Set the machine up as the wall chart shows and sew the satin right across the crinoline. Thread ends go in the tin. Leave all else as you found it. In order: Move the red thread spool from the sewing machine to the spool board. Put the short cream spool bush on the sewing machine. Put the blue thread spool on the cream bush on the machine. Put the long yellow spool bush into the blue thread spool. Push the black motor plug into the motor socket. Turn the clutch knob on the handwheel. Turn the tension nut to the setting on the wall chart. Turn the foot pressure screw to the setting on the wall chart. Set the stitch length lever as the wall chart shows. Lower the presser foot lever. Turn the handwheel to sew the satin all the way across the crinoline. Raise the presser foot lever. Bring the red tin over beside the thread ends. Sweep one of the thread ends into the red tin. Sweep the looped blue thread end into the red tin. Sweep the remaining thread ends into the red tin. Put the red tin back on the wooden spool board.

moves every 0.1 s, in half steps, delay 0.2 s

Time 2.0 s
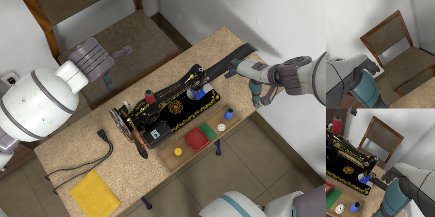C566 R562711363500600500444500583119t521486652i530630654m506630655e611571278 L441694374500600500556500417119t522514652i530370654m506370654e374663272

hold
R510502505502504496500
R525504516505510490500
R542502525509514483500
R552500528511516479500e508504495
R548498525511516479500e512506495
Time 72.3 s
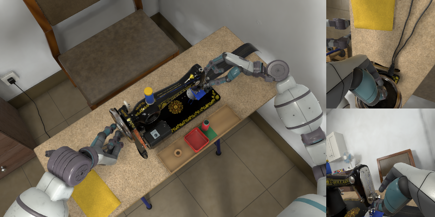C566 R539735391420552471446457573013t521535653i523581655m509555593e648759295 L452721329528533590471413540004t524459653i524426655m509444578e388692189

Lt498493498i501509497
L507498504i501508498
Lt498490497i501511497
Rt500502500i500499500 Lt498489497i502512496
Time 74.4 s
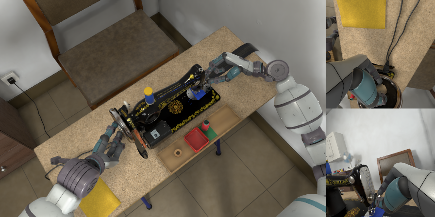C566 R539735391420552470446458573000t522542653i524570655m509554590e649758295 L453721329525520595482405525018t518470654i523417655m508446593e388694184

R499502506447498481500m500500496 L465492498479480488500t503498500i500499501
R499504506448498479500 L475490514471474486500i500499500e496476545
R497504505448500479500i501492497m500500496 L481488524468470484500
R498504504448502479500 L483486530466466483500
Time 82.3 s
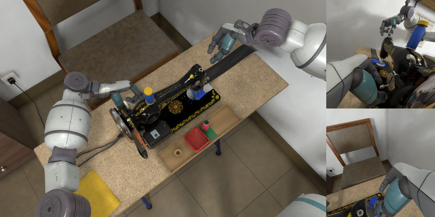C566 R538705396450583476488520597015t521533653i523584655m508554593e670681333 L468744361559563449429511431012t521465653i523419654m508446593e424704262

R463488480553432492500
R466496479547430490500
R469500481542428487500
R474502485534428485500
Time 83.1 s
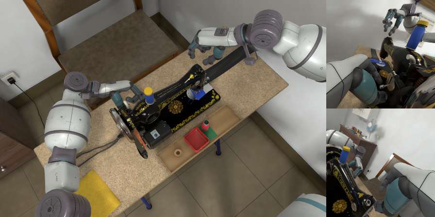C566 R526701389475597505409475533015t521533653i523584655m508554593e664686337 L468744361559563449428511431012t521465653i523419654m508446593e424704262

R500508500
R498504499
hold
hold
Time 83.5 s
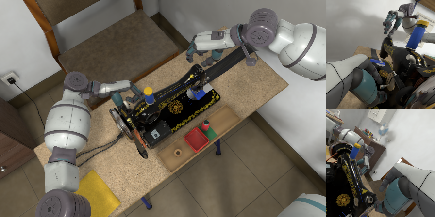C566 R525704388476597506406476523015t521533653i523584655m508554593e662688338 L468744361559563449428511431012t521465653i523419654m508446593e424704262

hold
R497502492 L500500500t500499500
R495504484 Lt500495500i500503501
R494504486 Lt500494500i501506501
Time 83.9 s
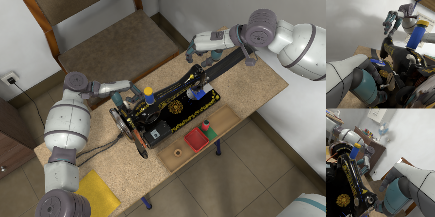C566 R525704388477597505406476523015t521533653i523584655m508554593e662688338 L468744361559563449429511431012t521465653i523419654m508446593e423704262

R496500489 Lt500494500i501507500
R498500490t503500501 Lt500495500i501506500
R501500489t505500501 Lt500499499i500503499
R502502487t507500501 Lt500494498i501508498m500500498
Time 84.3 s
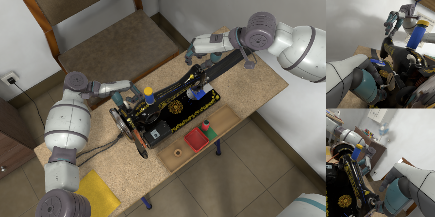C566 R524705386477597505406476523016t517533653i523584655m508554593e662688338 L468744361559563449428511431004t522460654i524424655m508446593e424704262

R503502486 Lt501487496i502513496m500501496
R500502487t509502500 Lt502481494i503518494
R497500487t509504500 Lt502478492i503519492m500500496
R495500488t507506499 Lt502480493i503518493m500500496
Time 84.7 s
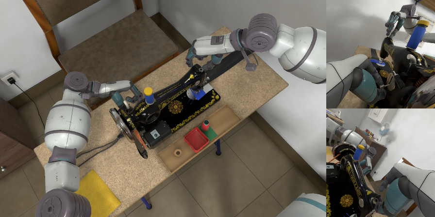C566 R525705384477597505406476523019t517530654i523584655m508554593e664687337 L468744361559563449428511431000t522457653i525430654m508446591e424704262

R494500490t505508499 Lt502483494i503516494m500500496
R493500492t502508499 Lt502484495i503515495m500500496
R490500493t500508499 Lt502486496i502514495m500500496
R490500493t498507499 Lt502487496i502513495m500500496
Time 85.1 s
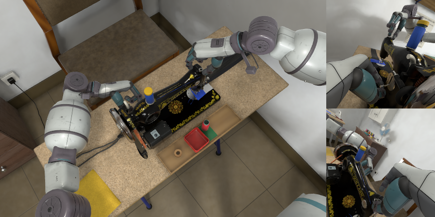C566 R525705381477597505406476523019t526529654i523584655m508554593e664686336 L468744361559563450429511431000t521455652i525431654m508446586e424704262

R492500494t496506499 Lt502489497i502511496m500500496
R499500488t495504499 Lt502490497i502510497m500499497
R508500484t495502499 Lt501491497i501509497
R520498496t497499499 Lm500498498
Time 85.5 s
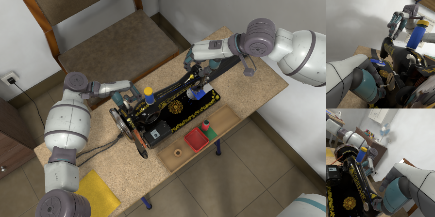C566 R523705380477597505406476523013t526535653i523584655m508554593e664687337 L468744361559563450429511431000t521455653i525430654m508446581e424704262

R529498514t499496500 Lt501492498i501508497
R522500533
R507502544t500497501
R490502538
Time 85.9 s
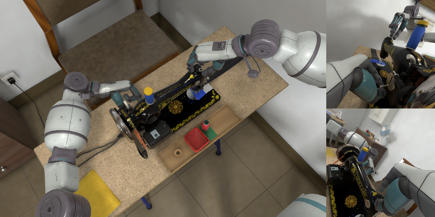C566 R527704379477597506406476523013t522536652i523584655m508554593e667684335 L468744361559563450429511431000t521456653i524430654m508444579e424704262

R481502524
R482500505
R488500492
R492500489
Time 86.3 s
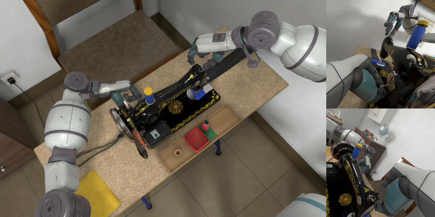C566 R526705387476597505406476523016t521533653i523584655m508554593e663688337 L468744361559563449429511431000t522456653i525430654m508444578e424704262

R494500490
R499500488t503501500
R502500487t505502500
R502500487t507502500
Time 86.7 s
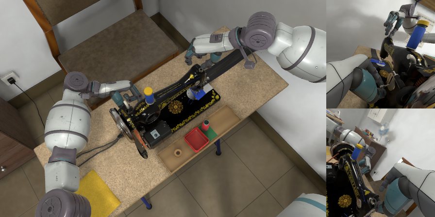C566 R524705386477597505406476523017t518531653i523584655m508554593e662688338 L468744361559563449429511431000t522456653i525430654m508444578e424704262

R503500486
R501500485t509503500
R496500485t510504500 Lt501490497i501509497
R494500486
